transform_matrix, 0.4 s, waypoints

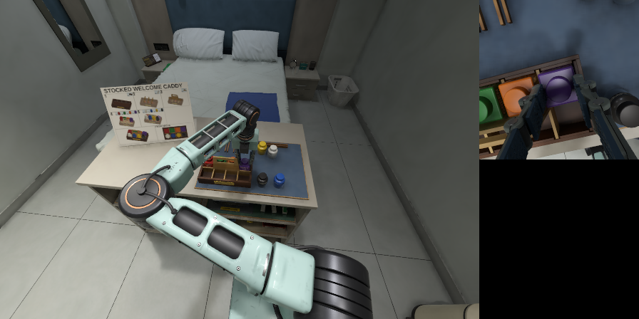R 500 182 881, 17 0 -98, 1 -100 0, 38. Base. Camera -3 144 1479, 64 8 -76, 12 -99 0
matrix: 0.985 0.013 0.174 0.500 0.012 -1.000 0.004 0.182 0.174 -0.001 -0.985 0.881; gripper: 0.038
base: 0.000 0.000 0.000

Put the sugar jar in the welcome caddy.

matrix: 0.985 0.017 0.169 0.500 0.017 -1.000 0.003 0.181 0.169 0.000 -0.986 0.891; gripper: 0.040
